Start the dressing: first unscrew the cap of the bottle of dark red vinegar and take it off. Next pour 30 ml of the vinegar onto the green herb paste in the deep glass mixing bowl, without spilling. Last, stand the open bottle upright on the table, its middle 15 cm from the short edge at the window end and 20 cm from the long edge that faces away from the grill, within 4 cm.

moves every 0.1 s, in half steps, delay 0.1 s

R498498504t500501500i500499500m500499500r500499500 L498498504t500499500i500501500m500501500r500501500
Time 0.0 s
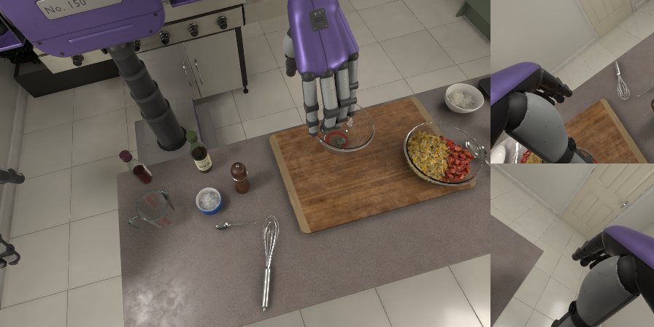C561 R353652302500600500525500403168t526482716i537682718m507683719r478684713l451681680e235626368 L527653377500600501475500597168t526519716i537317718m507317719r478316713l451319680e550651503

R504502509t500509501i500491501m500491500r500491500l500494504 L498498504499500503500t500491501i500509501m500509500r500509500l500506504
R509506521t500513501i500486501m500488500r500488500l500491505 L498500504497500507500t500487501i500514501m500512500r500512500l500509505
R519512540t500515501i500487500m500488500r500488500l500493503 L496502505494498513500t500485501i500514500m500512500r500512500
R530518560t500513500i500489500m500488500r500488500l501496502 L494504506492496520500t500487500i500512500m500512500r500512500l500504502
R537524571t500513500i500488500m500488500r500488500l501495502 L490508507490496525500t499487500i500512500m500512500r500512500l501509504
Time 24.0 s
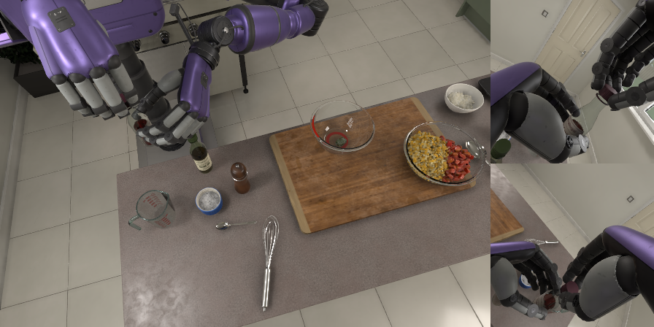C561 R416633369497600498561500421021t527560716i537606719m507608719r478604713l451607691e277575389 L417662369414531460458500591045t527455718i536384719m507384719r478389713l452386691e545689510

R496498501506428494500
R497498502506434494500
R497498499505444497500
R498496501505458497500
R501488504505480497500
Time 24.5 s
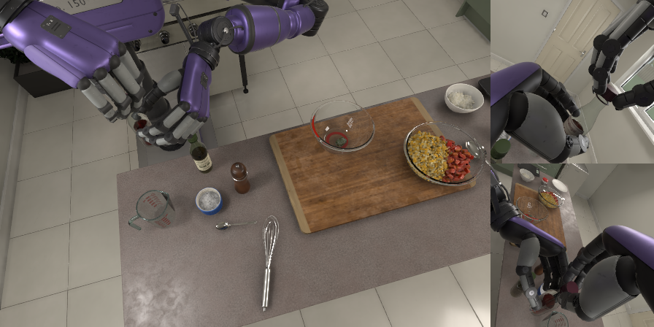C561 R415633369499600498596501473021t526560717i538606719m507608719r478603713l451607691e268594377 L417662369414531460458500591045t527455718i536384719m507384719r478390713l452386691e545689510

R499484506
hold
Lt501475493
R499498503500500500500
hold
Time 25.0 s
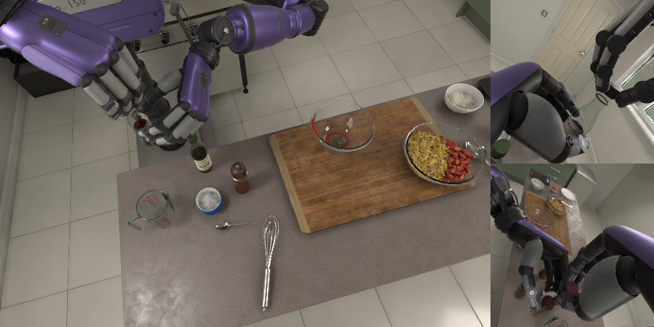C561 R415631369500600500598500478021t526560716i538606719m507608719r478603713l451607691e268597375 L417662369413531460458500591045t527455718i536384719m507384719r478390713l452386691e545689510

hold
hold
R501488504
R499478503e511500502 L502496503499500498500
R491464501 L514496507501500497500
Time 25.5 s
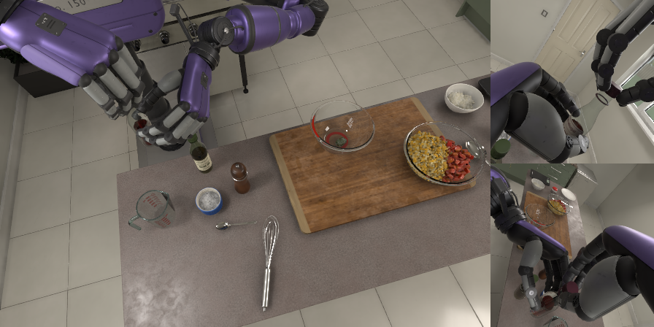C561 R415630369500600500598500478021t526560716i538606719m507608719r478603713l451607691e268597376 L417662369413531460458500591045t527455718i536384719m507384719r478390712l452386691e545689510

R478460500 L531494511501500494500
R465474497499502498500 L560492515502500492500
R453500495499506498500 L583492520503502486500
R455526494500512500500 L599490523503502483500
R462544496501516502500 L605490524503502483500
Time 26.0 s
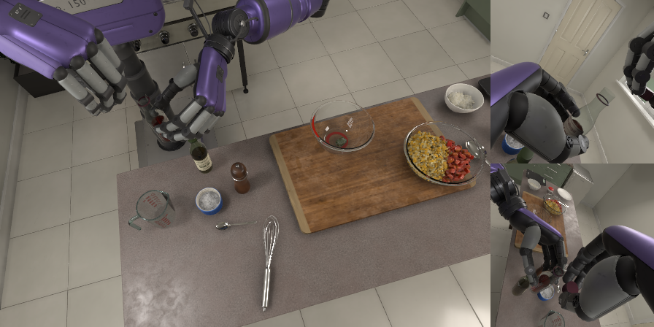C561 R408625368501600499597499475021t526560716i538606719m507608719r478603713l451607691e262594377 L432662372416538462460502591045t527455718i536385719m507384719r478390712l452386691e550678522

R470556498502520503500t502520494m500490496 L607492525505500485500
R474560500501522502500 L606492523505500485500
R474560500501522502500 L605494524505500482500
R474560500499522503500 L602498524505500482500
R474560500499522503500e487516494 L602506524507498481500
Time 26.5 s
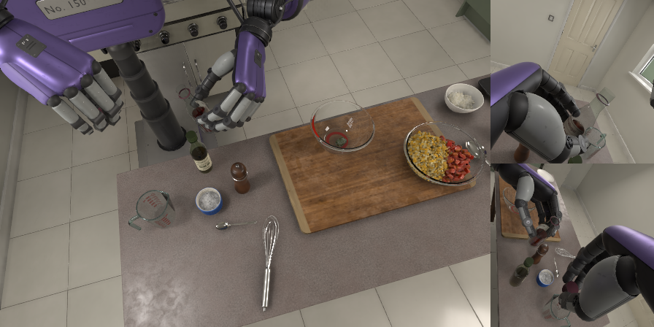C561 R400641366501600500589499455020t527560717i538606719m506608719r478603713l451607691e250597375 L460662378422552465461504592045t527455718i536385719m507384719r478390712l452386691e553657544

R475560502501522502500e487516494 L602512524508498480500
R474560500502520503500 L602512524508500480500t500475494r500502500
R473560499501520504500 L600512525508500480500
R473562499499522503500 L600516525508500480500
R477560501499522503500 L600516525508500480500r500500499
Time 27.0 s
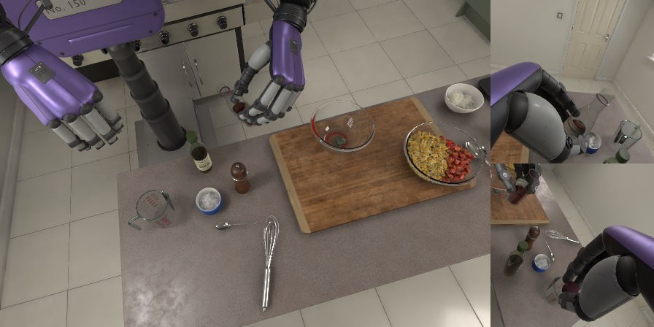C561 R393659365501600500577499437020t527560717i538606719m506608719r478603713l451607691e244599375 L488666383432567469462504592045t526455718i536385719m507384719r478390713l452386691e552645557

R475560502501522502500 L600514525510498482500
R474562500501522502500 L600514525511498481500
R473564499499522503500 L599516526510500479500
R474562500501522504500 L598516524510500479500
R475560502501522504500e513518491 L598520524508500480500
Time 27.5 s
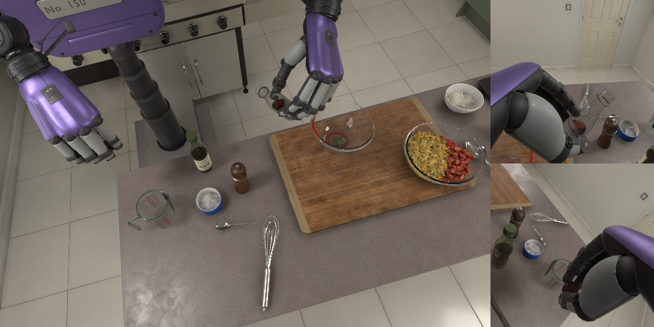C561 R386676364502600499561498421020t527560717i538606719m506608719r478603713l451607691e241603374 L516672389445579475462503593045t526455718i536385719m507384719r478389712l452386691e551640562

R477560501501522504500 L598522524508500480500
R477560501499522503500 L595526524508500480500
R476562499499522503500 L595528524508498480500
R474564500502522503500 L595530524508498483500
R474562500502522503500 L595530524508500483500
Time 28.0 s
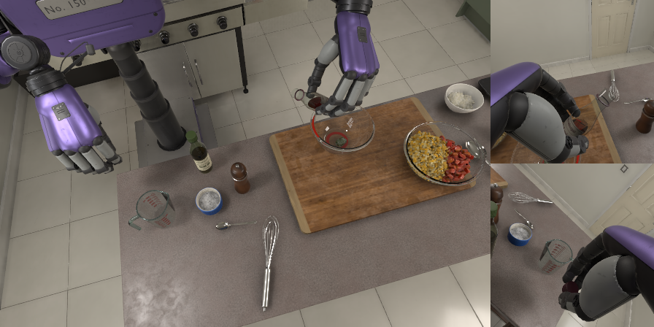C561 R379693363502600500542499409020t527560717i538606719m506608719r478603713l451607691e243606372 L544679395458589481462502593045t526455718i536385719m507384719r478389712l452386691e551640563

R476562499501520504500 L593532525508500480500
R479564502499518503500 L592534523508498480500
R482564502499514503500 L592532523507498481500
R489564502499508503500t501519494m501490495 L592532523507500481500
R495566503501504504500 L595532524508500480500
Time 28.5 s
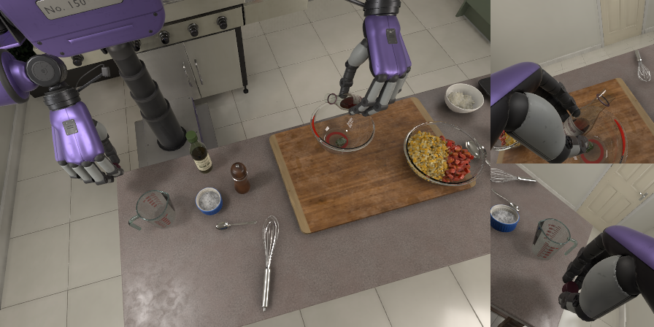C561 R373711363501600500526499403020t527560717i538606719m506608719r478603713l451607691e246614369 L571688400472595487463501593045t526455718i536385719m507384719r478389712l452386691e551641561

R498568504 L592532523508498480500
R499568503e512542490 L583532520508498480500
R499566503 L568528520509498477500e511548447
R498562504 L542526513510500475500e508538454
R498554504499500498500 L519520507510500475500
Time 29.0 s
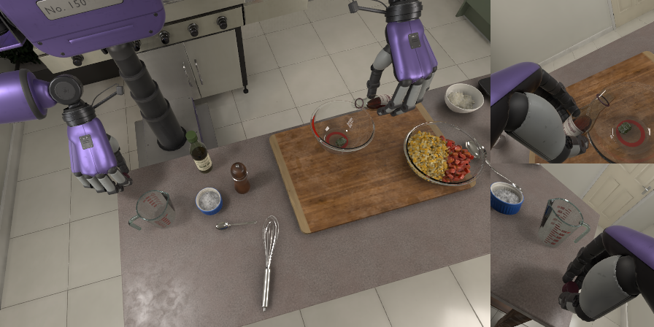C561 R373730363499600500525500403020t526560717i538606718m507607718r478603713l451607691e250624367 L594698405488599495463500593045t526455718i536385719m507384719r478389712l452386691e552646556

R498542504 L501516504510500475500
R498526501 L497510502507500478500
R499514503 L497504502506500484500
R499508503 L498498504504500488500
R499506503 L497496502503502491500t502473493m500508498r500502500
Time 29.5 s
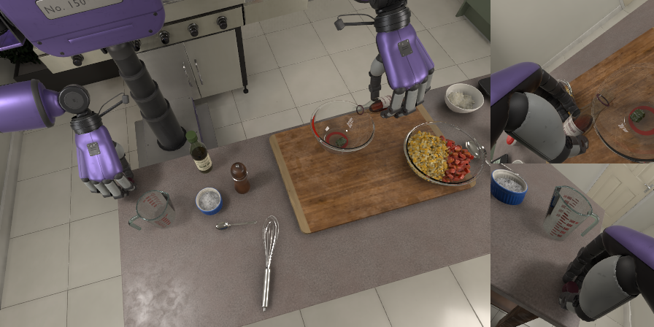C561 R373739363500600500525500403020t526560717i538606718m507607718r478603713l451607691e251630366 L597702406506600503462500593045t526455718i536385719m507384719r478389712l452386691e552647555

R498506504 L498496504503502491500
R499504503 L495496503504500492500
R499502503 L498496504503500493500
R499500503 L499496503502502496500
L498496504502502496500
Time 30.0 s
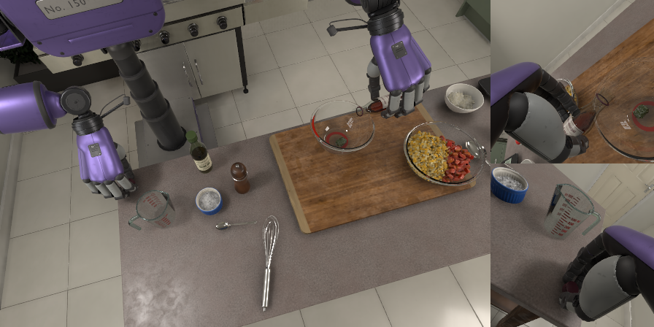C561 R373741363500600500525500403020t526560717i537606718m507607718r478603713l451607691e251631366 L597701406513599506462500593045t527455718i536384719m507383719r478390712l452386691e553648554

L498496504502500496500
L498496504502500496500
L498496504501500497500
hold
hold
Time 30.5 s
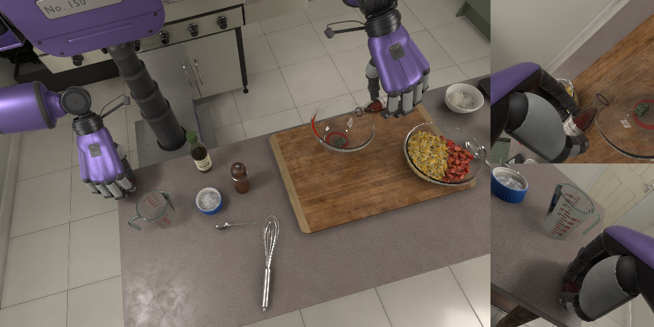C561 R373741363500600500525500403020t526560717i538606718m507607718r478603713l451607691e252631366 L596702406516598508462499593045t527455718i536384719m507383719r478390712l452386691e553649553

hold
hold
hold
L501494504
hold
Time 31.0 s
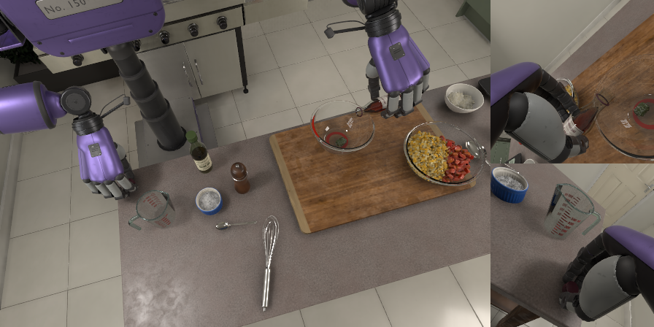C561 R373741363500600500525500403020t526560717i538606718m507607718r478603713l451607691e251631366 L597702406516598508462499593045t527455718i536384719m507383719r478390712l452386691e553649553

hold
hold
hold
hold
hold
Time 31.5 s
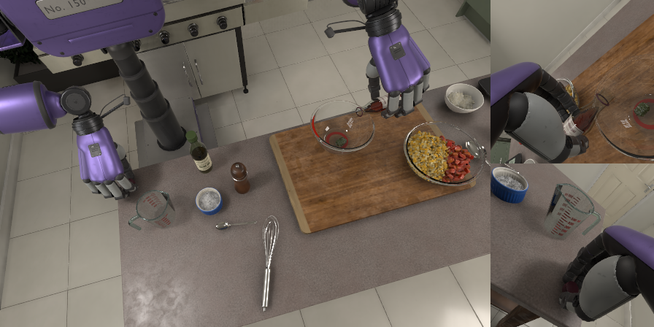C561 R373741363500600500525500403020t526560717i537606718m507607718r478603713l451607691e251631366 L597701406516598507462499593045t527455718i536384719m507383719r478390712l452386691e553649553

hold
hold
Rt500510497i499494498m501495498 L499494506501500497500
Rt499500500i500499500m500499500
Rt500499500i500502500m500501500r500502500l500502500 L498494504501500497500
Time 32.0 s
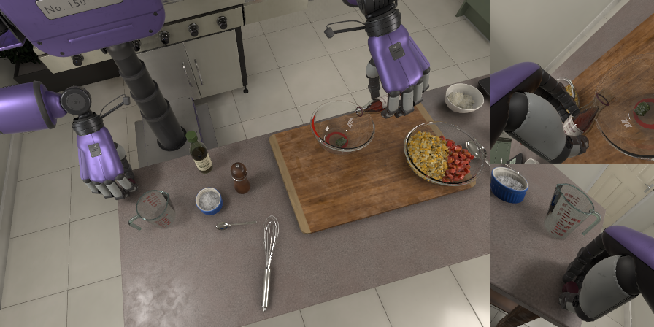C561 R373741363500600500525500403021t526559717i537606718m507608719r478603713l451607691e251631366 L597701406517598508463499593045t527455718i536384719m507383719r478390712l452386691e553649553

Rt500498500i500503500m500503500r500503500l500503500 L498496504502500496500
Rt500497500i500504500m500504500r500505500l500505500 L497498502503500493500
Rt500491500i500509500m500508500r500512500l500512500 L497496502503500493500
R498492504t500485500i500514500m500513500r500518500l501515500 L498496504501500494500
R498484504m500510500r500514500l500514500 L499494503502502496500
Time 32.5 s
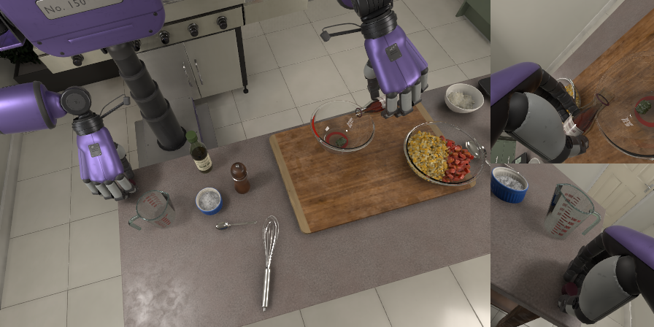C561 R373741363500600500525500403037t526551717i537614719m507615719r478612713l451617691e251631366 L596701406521597510462499593045t527455718i536384719m507383719r478390712l452386691e553649552

R499472503i499506501r500508500l500508500 L499496506502502496500
R499462503t500497501
R499448503 L498498504
R499438503
R501434504
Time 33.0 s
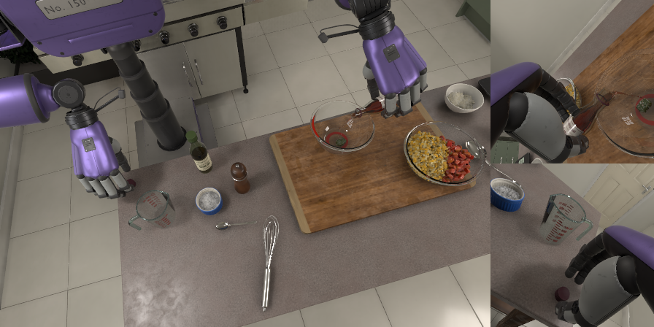C561 R373731363500600500525500403056t526540718i537623720m507623719r478624713l452628691e250627366 L596701406523597511463499593045t527455718i536384719m507383719r478390712l452386691e553650552

R499432503
R499432503
R499432503
R499432503
R499432503
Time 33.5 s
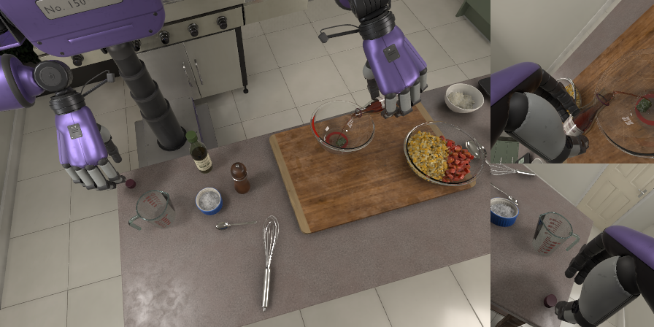C561 R373713363500600500525500403056t526540718i537623720m507623719r478624713l452628691e247617369 L596701406523597511463499593045t527455718i536384719m507383719r478390712l452386691e553650552

R499434503
R499436503
R499444503
R499456503
R499472503
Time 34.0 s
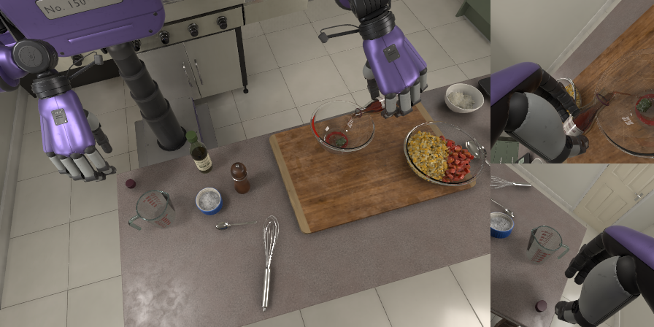C561 R373697363500600500525500403056t526540718i537623720m507623719r478624713l452628691e245608371 L596701406523597511463499593045t527455718i536384719m507383719r478390712l452386691e553650552

R498480501
R499490503
hold
hold
hold
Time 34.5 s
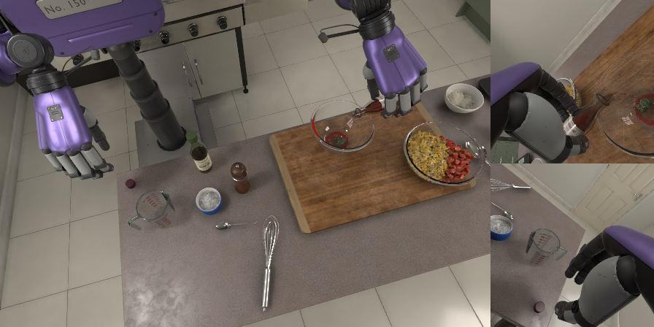C561 R373693363500600500525500403056t526540718i537623720m507623719r478624713l452628691e245606372 L596701406523597511463499593045t527455718i536384719m507383719r478390712l452386691e553650552

hold
hold
hold
hold
hold
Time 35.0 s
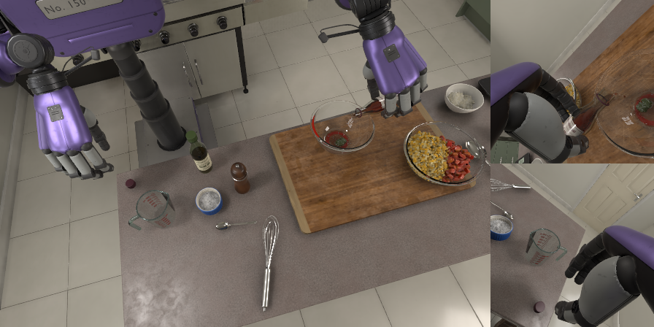C561 R373693363500600500525500403056t526540718i537623720m507623719r478624713l452628691e245606372 L596701406523597511463499593045t527455718i536384719m507383719r478390712l452386691e553650552

hold
hold
hold
hold
hold
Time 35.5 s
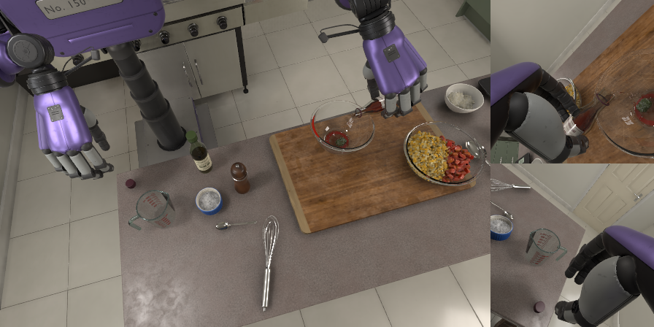C561 R373693363500600500525500403056t526540718i537623720m507623719r478624713l452628691e245606372 L596701406523597511463499593045t527455718i536384719m507383719r478390712l452386691e553650552

hold
hold
hold
hold
hold
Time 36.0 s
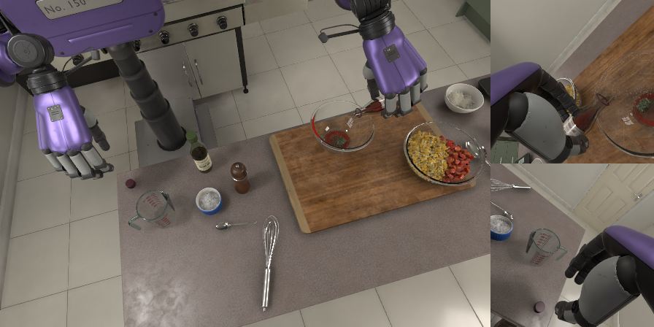C561 R373693363500600500525500403056t526540718i537623720m507623719r478624713l452628691e245606372 L596701406523597511463499593045t527455718i536384719m507383719r478390712l452386691e553650552

hold
hold
hold
hold
hold
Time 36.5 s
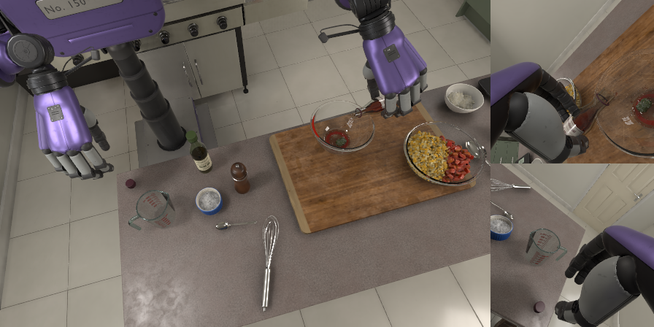C561 R373693363500600500525500403056t526540718i537623720m507623719r478624713l452628691e245606372 L596701406523597511463499593045t527455718i536384719m507383719r478390712l452386691e553650552

hold
hold
hold
hold
hold
